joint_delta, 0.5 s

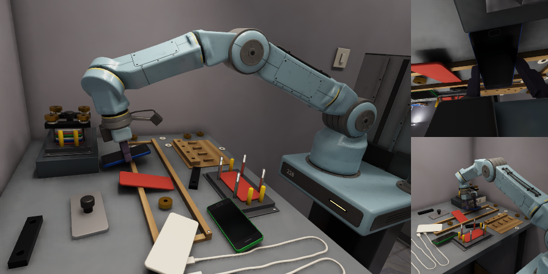R joints 8 63 -3 51 -29 95 -42, 698 -116 40, -23 -1 -97, 6 -100 0, 57. Torso joints 516. Camera 769 461 318, -42 -84 -34, -91 41 11

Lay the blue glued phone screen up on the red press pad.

R486314558833514254436491
